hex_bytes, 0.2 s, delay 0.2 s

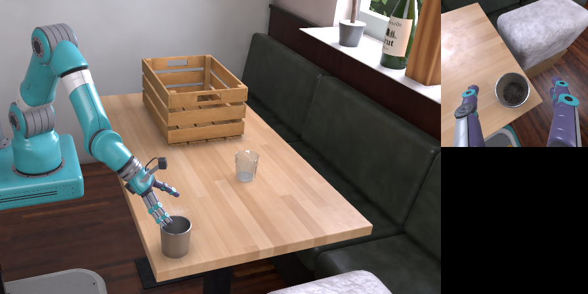R -83 703 981, 71 70 -8, -11 0 -99, 106, tips 0 -64 122, 10 63 123, -10 63 123. Camera 1600, 3 47 88, 100 -6 0

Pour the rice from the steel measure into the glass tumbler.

7407D691C8008008001268008238048007DA8058007DA805
